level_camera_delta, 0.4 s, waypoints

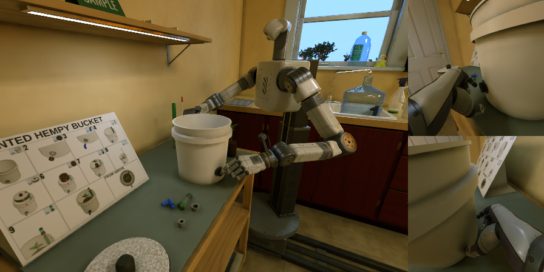R -65 383 847, 40 73 -56, -81 0 -58, 55, tips 15 0 124, 15 95 126, 6 44 74, -10 40 66, -22 39 59. L 94 397 673, -69 70 17, 65 50 57, 29, tips 15 -16 124, 15 -78 126, 6 -44 74, -10 -40 66, -21 -39 60. Base. Camera 456, 0 34 94, 100 -1 0

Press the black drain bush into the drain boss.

R503500498499500500499t500500500m500500500r500500501l500500500 L502506518500500500499t500500500i500499500m500500500r500500499l501500499 B500500500
